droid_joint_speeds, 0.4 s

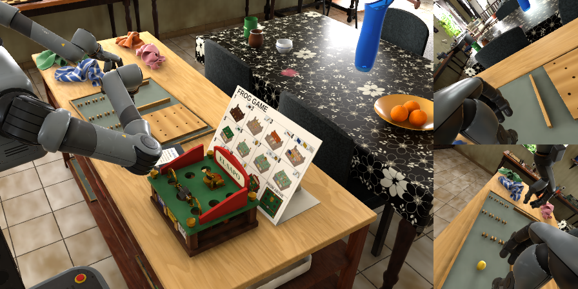R joints 51 26 -60 110 56 -67 8, 459 133 162, -3 0 -100, 27 96 -1, 32, tips 17 22 123, 26 71 125, 6 71 124, -13 40 66. L joints 92 101 -122 123 40 -39 84, 540 391 175, 0 0 -100, -96 -26 -1, 21, tips 17 -28 124, 25 -66 124, 6 -66 125, -13 -41 66. Torso joints 688. Base. Camera -54 -1170 983, 47 66 -58, 81 -58 -1

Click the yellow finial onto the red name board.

[-0.05, -0.33, -0.26, -0.41, -0.31, 0.25, 0.05, 0.66, 0.000, 0.000, 0.000, 0.000, 0.000, 0.000, 0.000, 0.000, 0.000, 0.000, 0.000, 0.000, 0.00, 0.00, 0.00, 0.00, 0.00, 0.00, 0.00, 0.78, 0.000, 0.000, 0.000, 0.000, 0.000, 0.000, 0.000, 0.000, 0.000, 0.000, 0.000, 0.000, 0.000, 0.000, 0.000, 0.000]
